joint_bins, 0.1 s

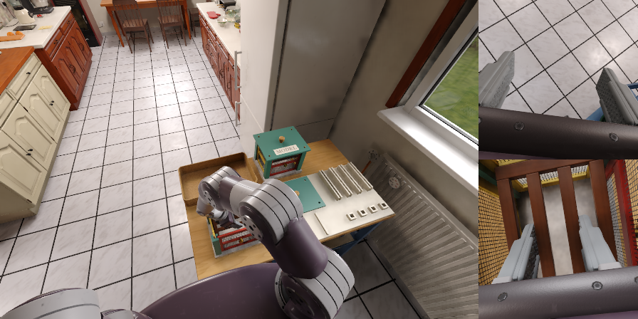R joints -26 54 54 53 136 -42 155, 408 -133 902, 0 -52 -85, -100 -1 0, 46. L joints 103 -8 60 132 126 45 -4, 132 439 1121, 47 49 -73, 72 -69 0, 94. Torso joints 906. Base. Camera 14 -21 1779, 63 -19 -75, -29 -96 0

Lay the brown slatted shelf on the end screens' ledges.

128 129 127 127 128 127 128 99 128 128 128 128 128 128 128 255 128 128 128 128
